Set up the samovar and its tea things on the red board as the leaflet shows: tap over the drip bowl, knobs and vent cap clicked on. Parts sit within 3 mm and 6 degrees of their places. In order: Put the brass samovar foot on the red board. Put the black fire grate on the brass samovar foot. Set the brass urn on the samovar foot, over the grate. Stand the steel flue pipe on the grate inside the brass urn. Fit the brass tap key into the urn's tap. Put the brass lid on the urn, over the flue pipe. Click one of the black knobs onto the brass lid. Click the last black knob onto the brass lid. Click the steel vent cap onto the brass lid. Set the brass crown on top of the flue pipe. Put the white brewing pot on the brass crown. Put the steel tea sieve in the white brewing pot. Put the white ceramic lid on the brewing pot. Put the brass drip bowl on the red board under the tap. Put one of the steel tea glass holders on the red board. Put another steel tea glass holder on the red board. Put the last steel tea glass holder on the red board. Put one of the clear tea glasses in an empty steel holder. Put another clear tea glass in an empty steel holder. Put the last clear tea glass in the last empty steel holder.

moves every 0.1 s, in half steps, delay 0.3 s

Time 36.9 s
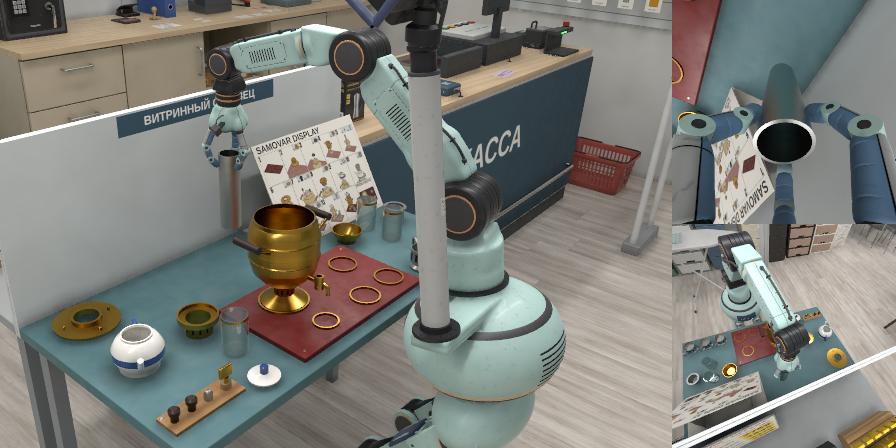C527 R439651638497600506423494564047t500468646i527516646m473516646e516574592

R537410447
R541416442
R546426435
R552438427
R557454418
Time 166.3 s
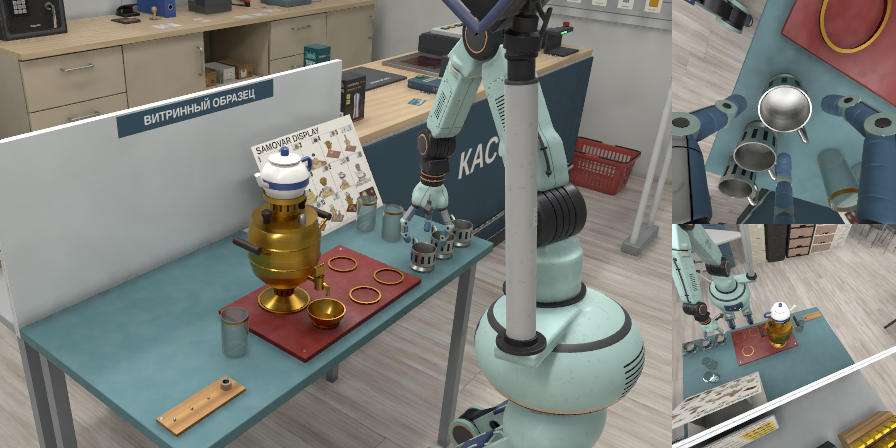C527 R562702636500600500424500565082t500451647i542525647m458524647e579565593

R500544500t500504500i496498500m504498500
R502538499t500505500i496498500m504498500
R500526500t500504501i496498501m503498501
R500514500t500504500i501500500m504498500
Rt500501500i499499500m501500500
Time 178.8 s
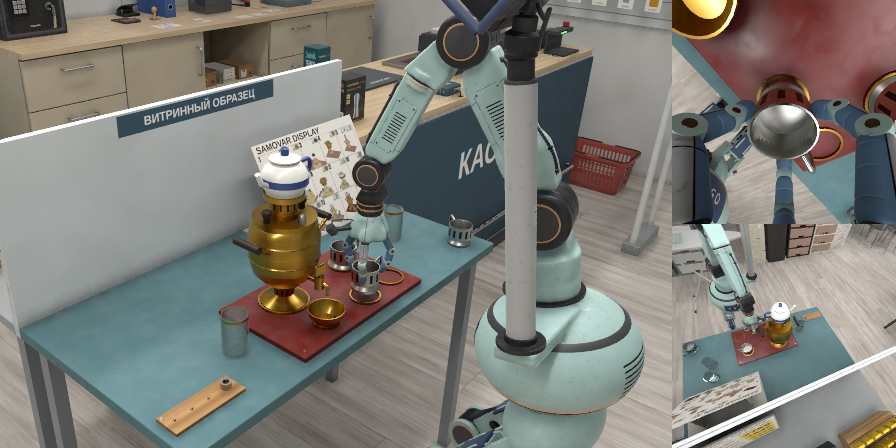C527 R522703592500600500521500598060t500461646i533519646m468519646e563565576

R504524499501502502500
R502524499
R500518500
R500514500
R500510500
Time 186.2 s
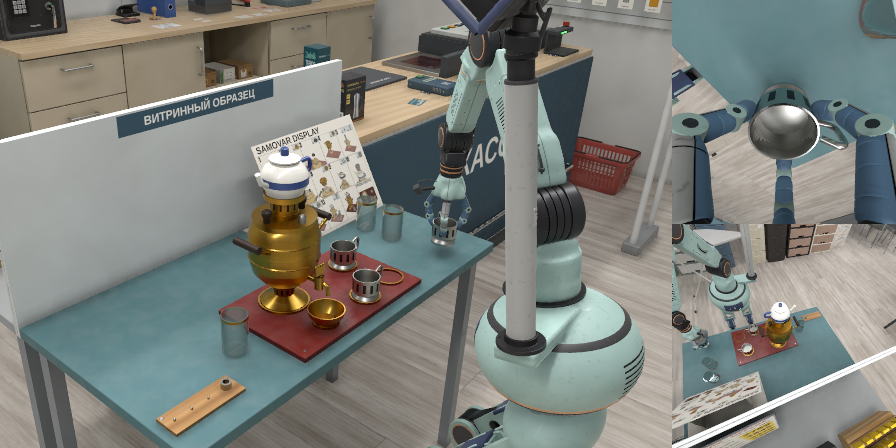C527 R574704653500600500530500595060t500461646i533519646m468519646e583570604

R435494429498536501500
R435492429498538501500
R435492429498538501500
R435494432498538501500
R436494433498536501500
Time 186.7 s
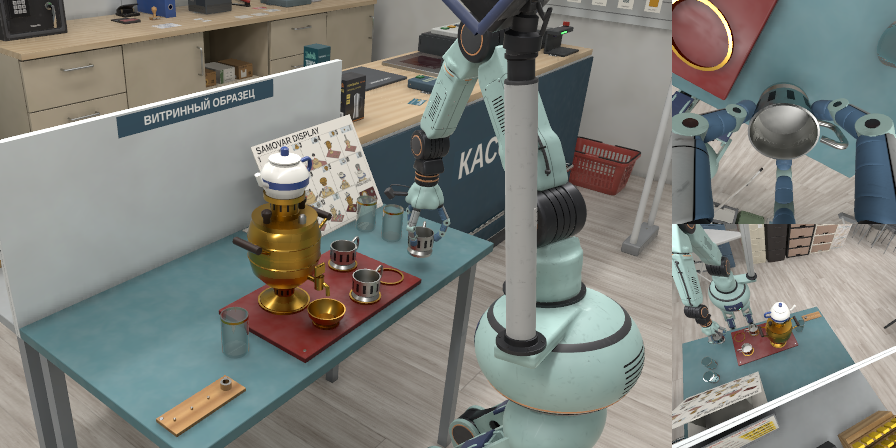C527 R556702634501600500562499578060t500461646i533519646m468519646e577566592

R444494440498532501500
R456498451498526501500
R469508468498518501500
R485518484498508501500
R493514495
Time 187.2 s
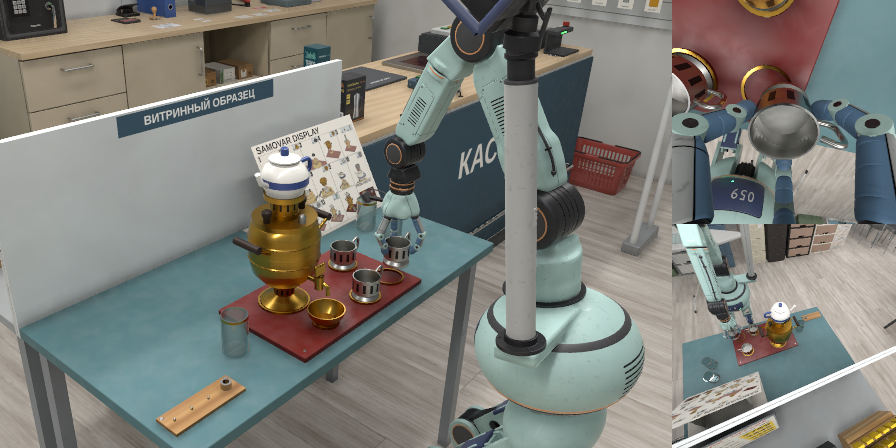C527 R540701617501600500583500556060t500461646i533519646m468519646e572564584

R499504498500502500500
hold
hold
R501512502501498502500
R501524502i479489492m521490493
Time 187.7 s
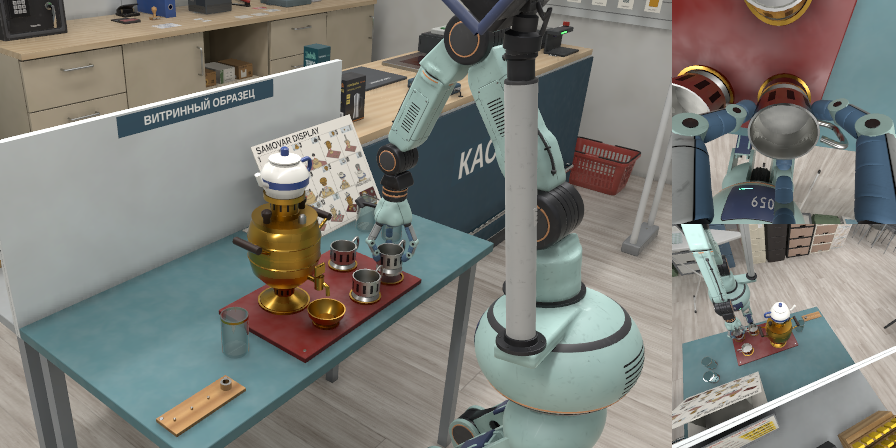C527 R538704615500600500586500552060t500461646i533519646m468519646e569565585

R501522502
R501516502
R500514500
R500510500
R500506500
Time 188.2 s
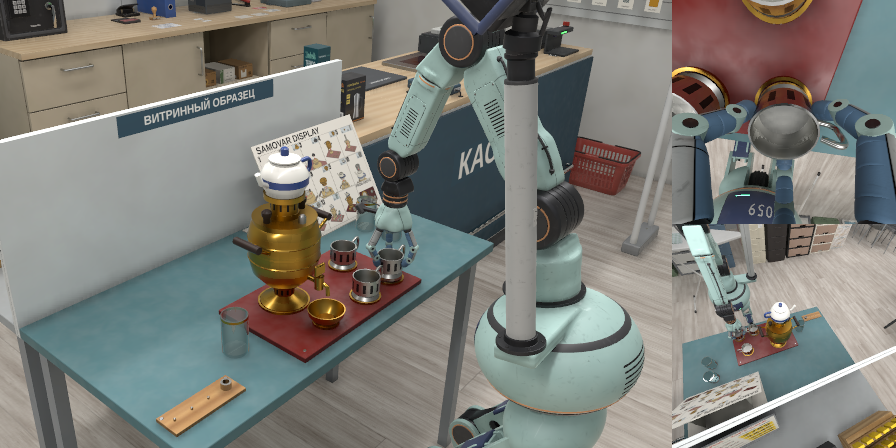C527 R538708615500600500585500552060t500461646i533520646m468519646e567568588

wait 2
Rt500507498i489494497m511495497
Rt500499500i499500500m500500501
Rt500498500i502501500m498501500
Rt500496500i503502500m497502500
hold
Rm498501500
Ri501501500m498501500
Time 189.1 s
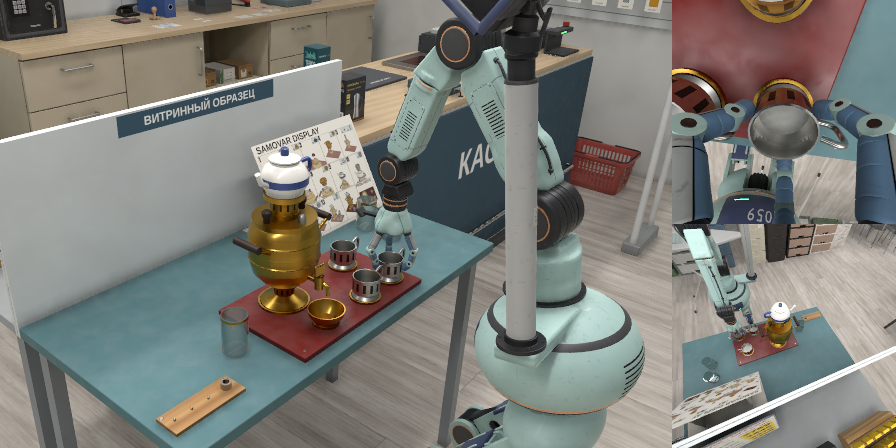C527 R538710615500600500585500552065t500459646i535521646m466520646e566569589

Ri501500500m498501500
R500488500t500496500i504502500m496502500
R500468500m496502500
R502454499
R502450499t500499501
R501456507t500501501i500499501m500500501
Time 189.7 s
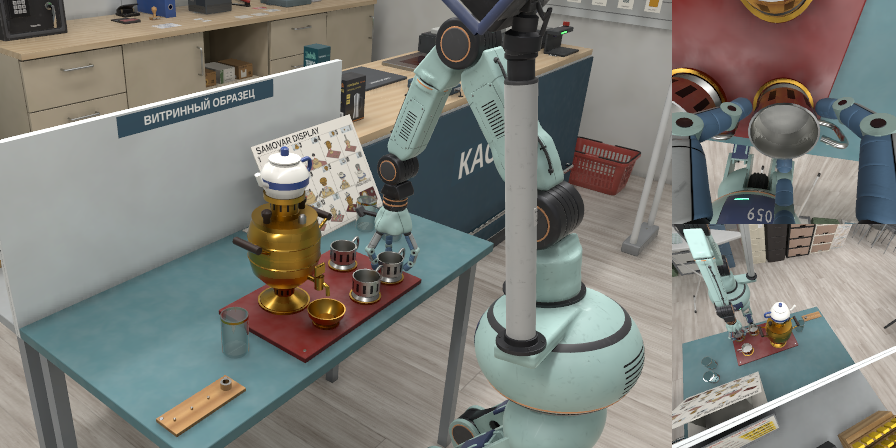C527 R538708615500600500585500553074t500455646i538523646m462523646e568567587

R499472518500498500500
R502484537t500501500
R506490559500496500500m500499500
R508490581500494500500
R507488595500494500500
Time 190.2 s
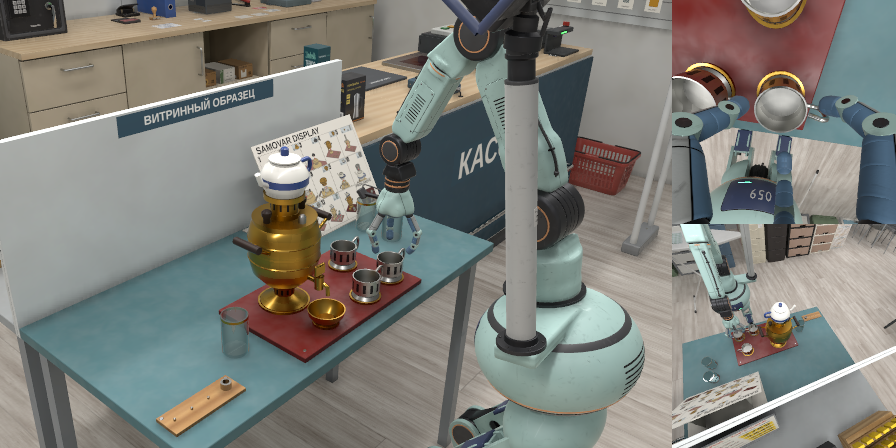C527 R538697618499600500585500553077t500454647i540523647m460524647e574562583

R509488601500494500500
R509486603502494499500
R509486603502494499500
R509488603502494499500
R510488599500494500500
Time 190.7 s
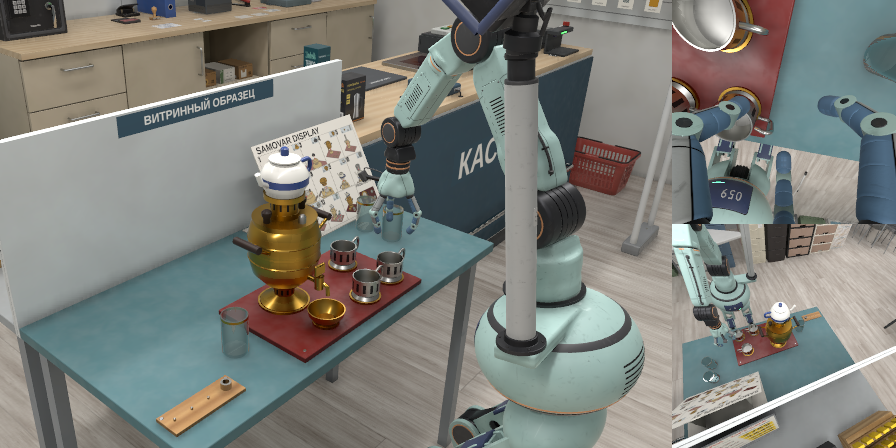C527 R541694642499600500582501558076t500454647i540523647m460523647e574567594

R509488595500494500500
R507492582503496500500
R504500563503496500500
R503510542
R502522522
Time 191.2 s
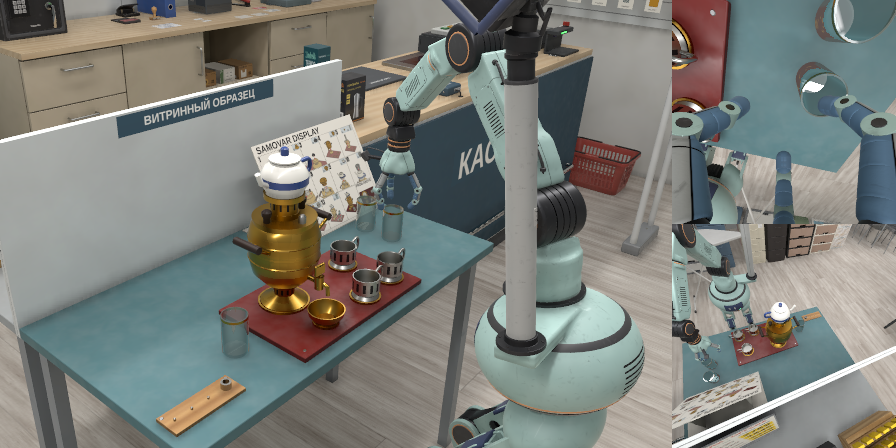C527 R544690669499600499578501562076t500454647i540523647m460523647e573576607

R502522509
R500512503
hold
hold
hold
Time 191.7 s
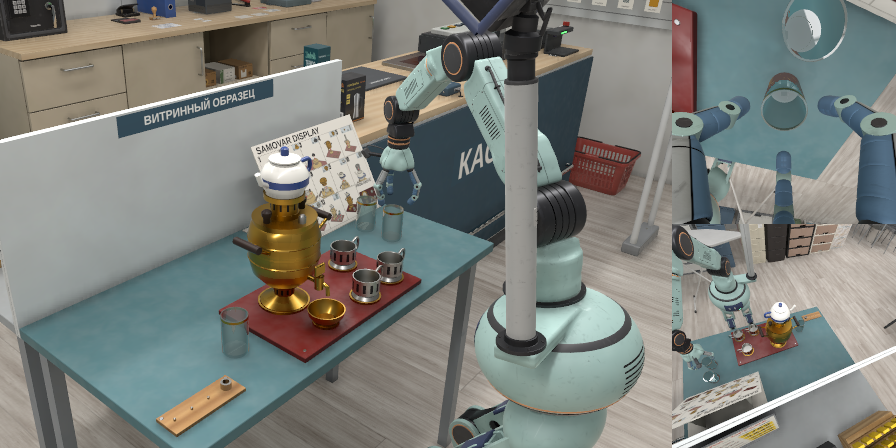C527 R544694677499600500577501563076t500454647i540523647m460523647e573581612

R502514499t500502499i497499499m503499499
R502530496t500507499i491495498m508496498
R500542497t500502500i497499500m503499500
R500544500t500506499i493496499m508496499
R500536500t500504501i497498501m503498501
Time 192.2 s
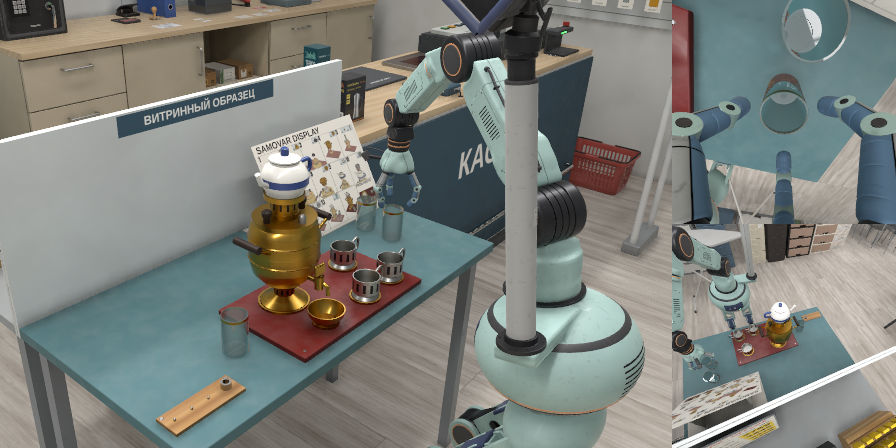C527 R544697677499600500577501563070t500457646i537521646m463521646e572582613

R500526500i496498501m503498501
R500512500t500504501i497498501m503498501
Rt500505500i501500500m504498500
Rt500506500m505497500
Rt500502499i497498499m502499499
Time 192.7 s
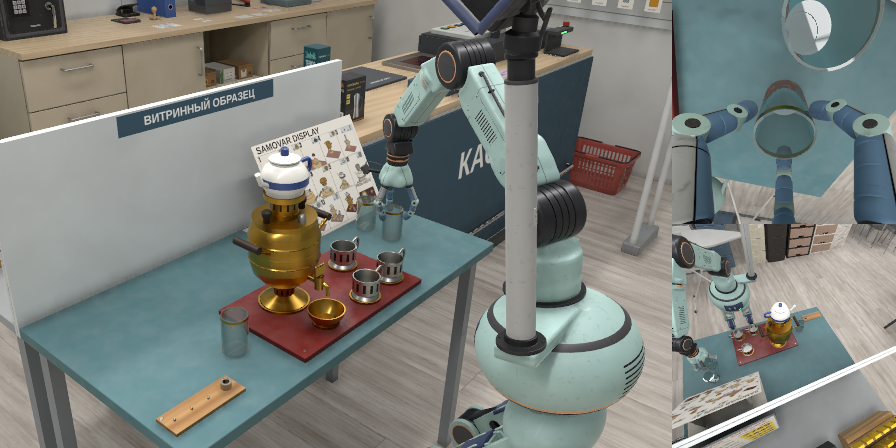C527 R544706677499600500577500563057t500463647i531518647m469518647e571586616

Rt500506498i490494497m508495497
Rt500511496i484491495m514491494
R500496500t500514496i482490494m517489494
R500482500m517490494
R500468500
R499462498
R495466494500498500500
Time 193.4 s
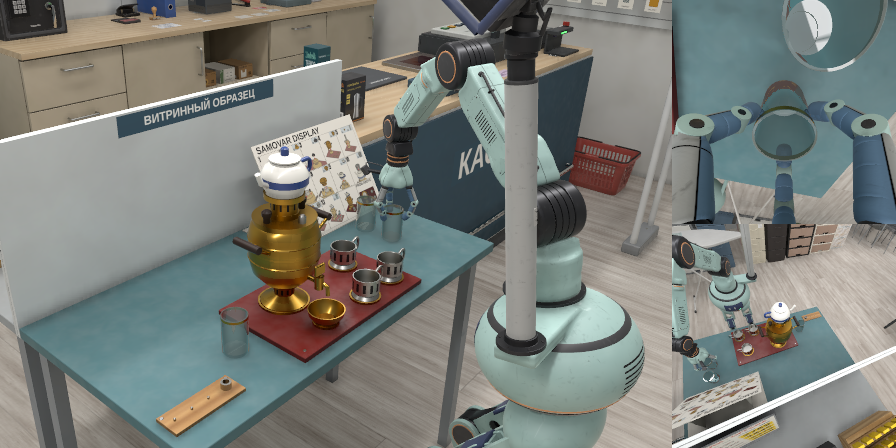C527 R544705677499600500577501563052t500466646i530517646m471516646e571585615

R485470478499494498500
R472468461500492500500
R459460443500488500500
R451452429500482500500
R443452423500480500500
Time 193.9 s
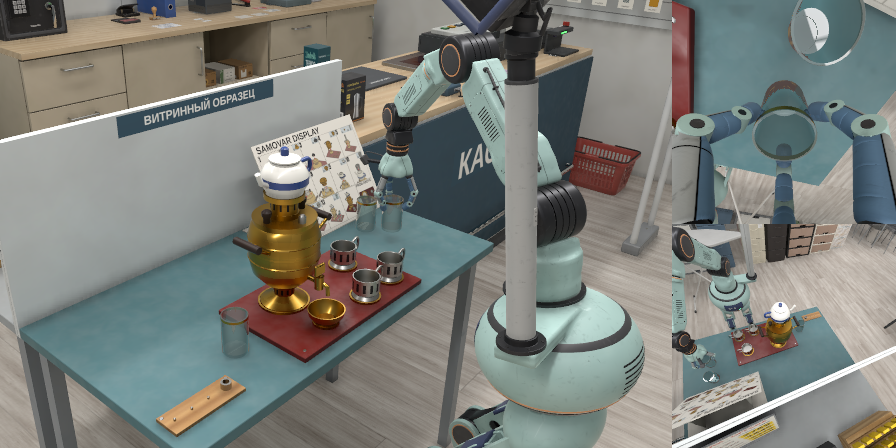C527 R542696673500600500576500566052t500466646i530517646m471517646e571579609

R443458423499482498500
R441466417497480500500
R440476415498480501500
R436486413500480500500
R439496418499480498500
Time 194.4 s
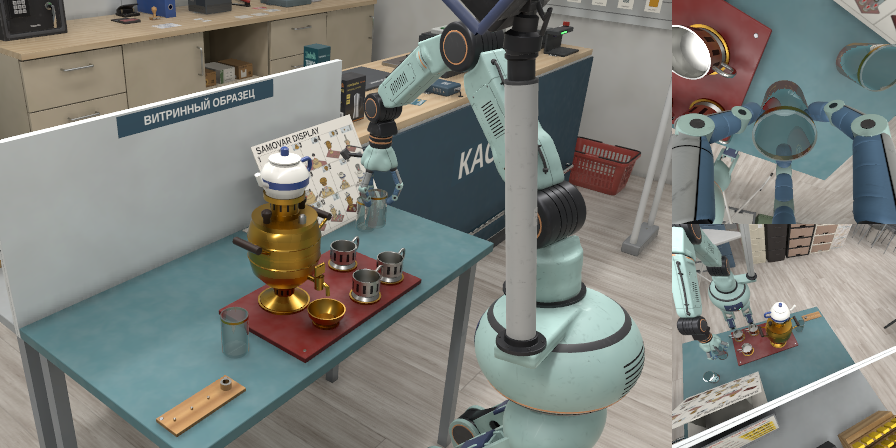C527 R527684653500600501564500577052t500466646i530517646m471517646e569570594

R451500432497482500500
R464502449498488501500
R478510469498492501500
R487518484
R495514494i484489494m516489494
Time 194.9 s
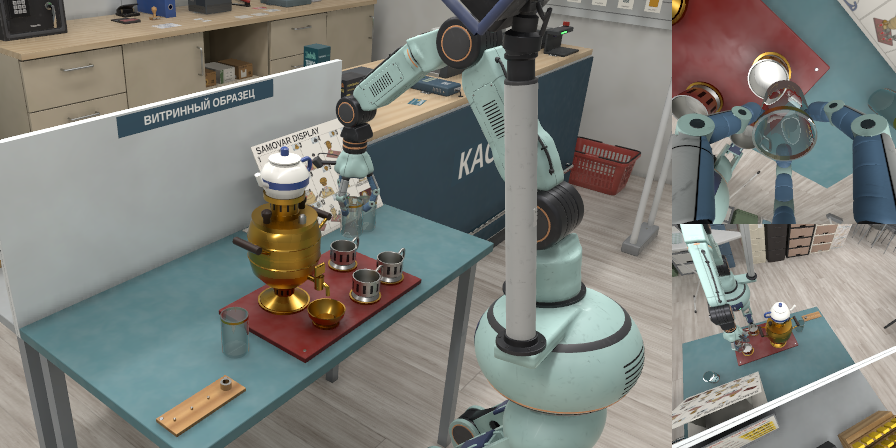C527 R512682632501600500549499587052t500466646i530517646m471517646e565568586

hold
hold
hold
R500510503
R500518503500500503500
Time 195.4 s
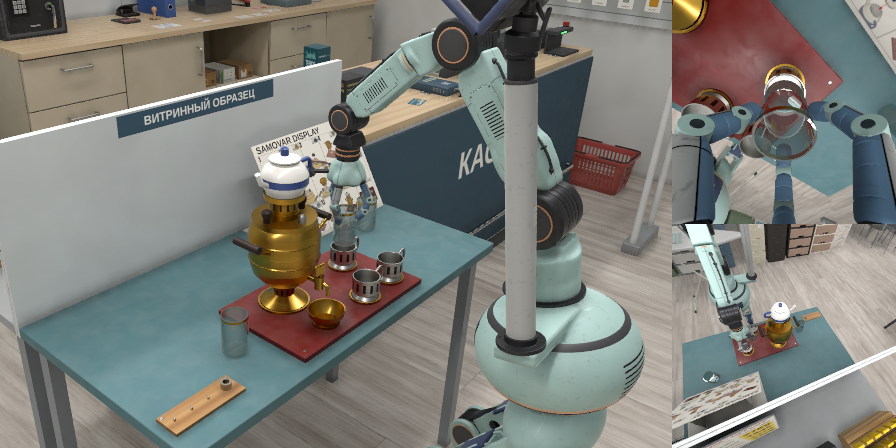C527 R509685628500600500546500589052t500466646i530517646m471516646e564569586

R498518501
R500514500
R500520500
R500526500
R500530500
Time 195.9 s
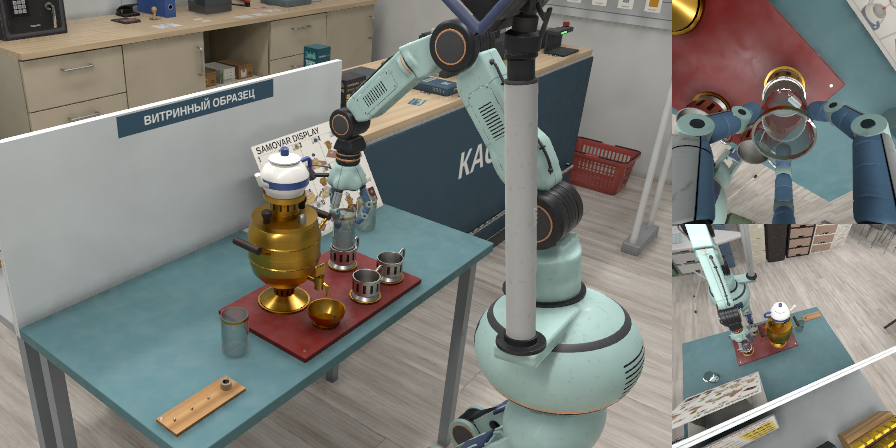C527 R509688629499600500546501589052t500466646i530517646m471516646e562570587

R500530500
R500524500
R500516500
R500508500
hold
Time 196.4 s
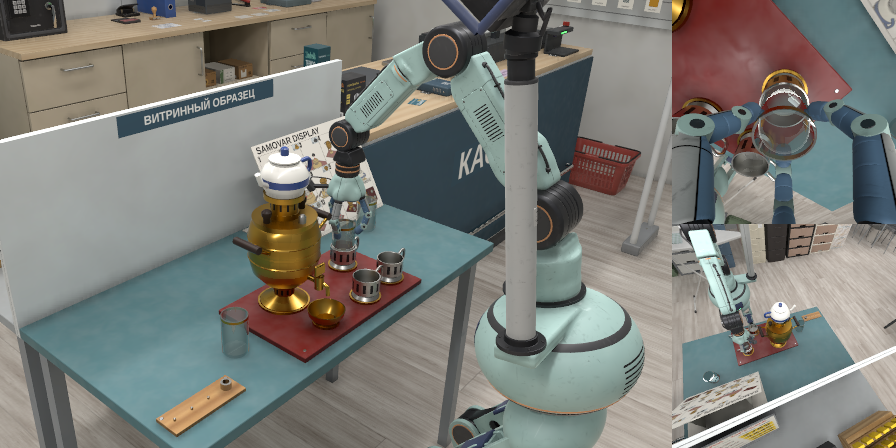C527 R509696629499600499547501589052t500466647i530517646m471516646e559573590

hold
R500500500t500511497i488492496m512492496
Rt500504499i496497499m504497499
Rt500499500i501500500m499500500
Rt500497500i503502500m497501500
Rt500495500i504502500m496502500
hold
Ri501501500m498502500
hold
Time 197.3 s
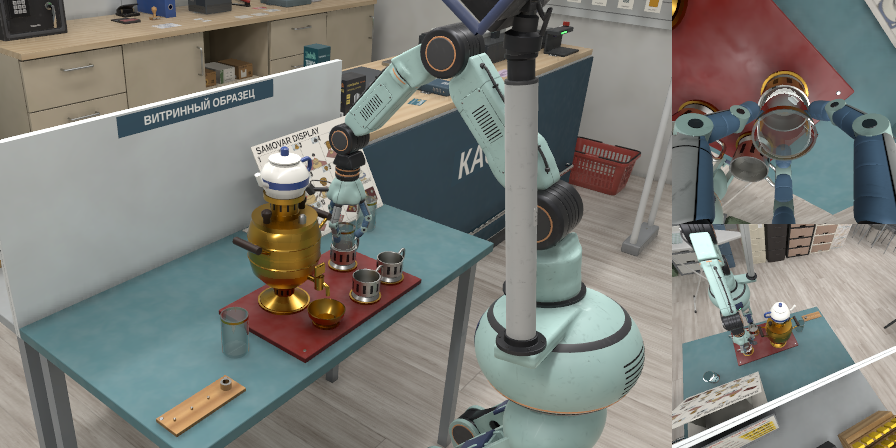C527 R509697629499600500546501589057t500463647i532518646m469517646e559574590

R500496500t500497500i503502500m496503500
R500478500
R502456499
R502430499
R500410500t500496500i503502500m497502500
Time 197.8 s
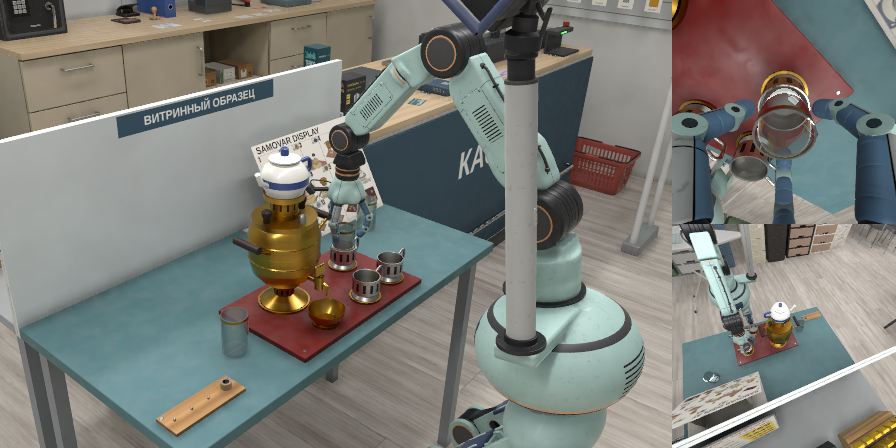C527 R509695629499600500546501589067t500458647i536521646m464521646e560573589

R500398500
R502394496
R505398483
R508408465500498497500
R515434439
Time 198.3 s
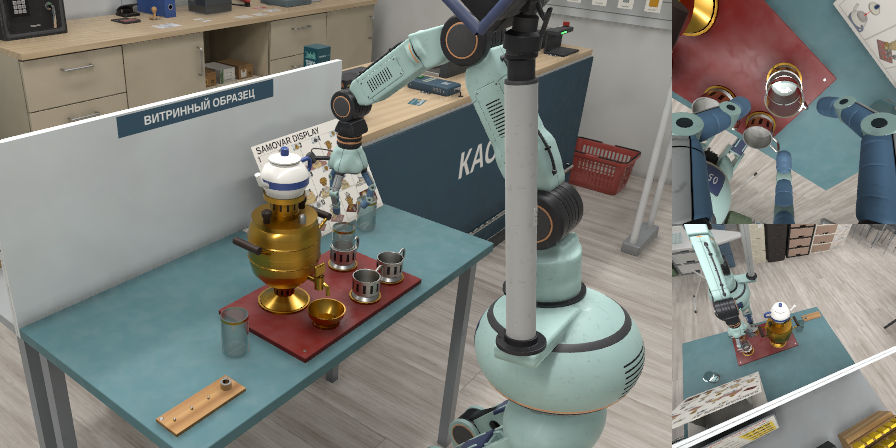C527 R509671628499600500546501589075t500454647i539523646m461523646e570564582

R521460417499498498500
R522482403
R524498396500498500500
R526506395
R526506392497496500500
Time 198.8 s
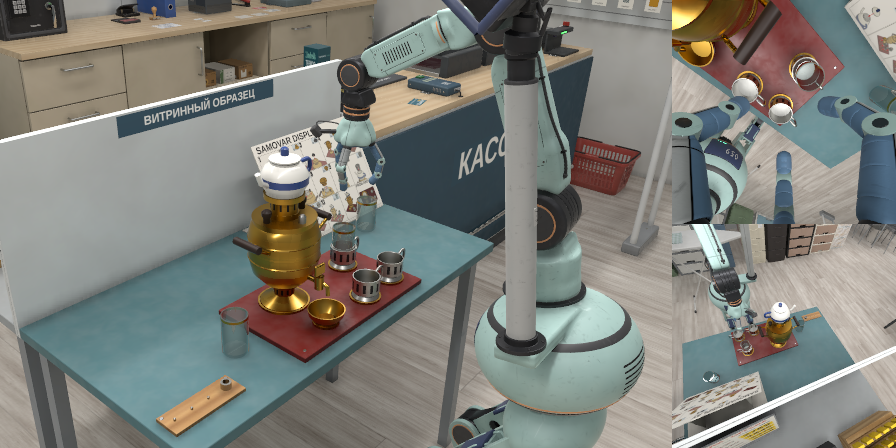C527 R514654610499600500545500589076t500454647i539523646m460523646e582556569

R520506394
R513506392497498500500
R501508392497496500500
R485508394497496500500
R463508399497496500500
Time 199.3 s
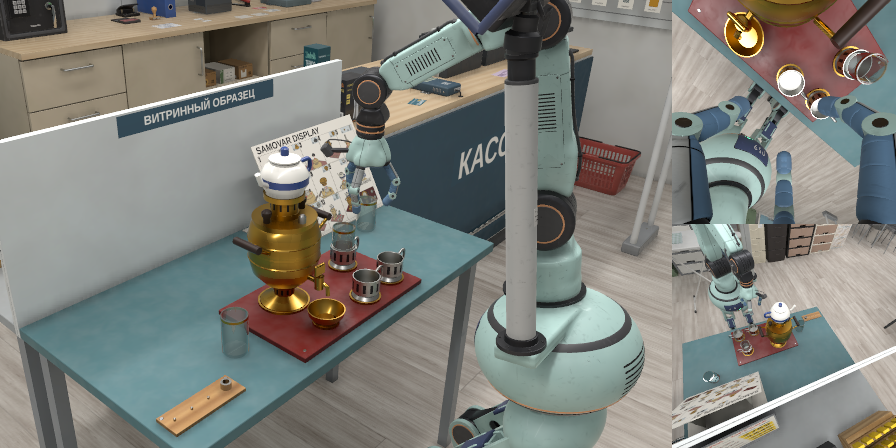C527 R519656580499600501543500591076t500454647i539523646m460523646e595552562

R445508409
R425508422497496500500
R409508437
R398508453498498501500
R394508464498496501500
